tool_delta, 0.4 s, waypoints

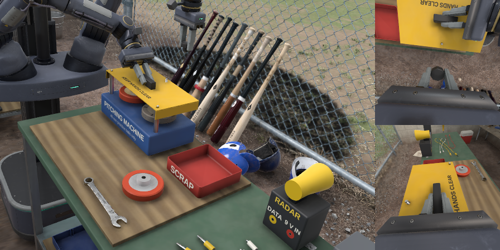R -78 533 1205, 49 58 -66, -80 -1 -60, 20. L 44 418 1281, -1 100 0, -62 0 78, 32. Base. Camera 736, 6 50 87, 99 -11 0

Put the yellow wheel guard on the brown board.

R543524467500501501480 L514530522500499543468 B500500500
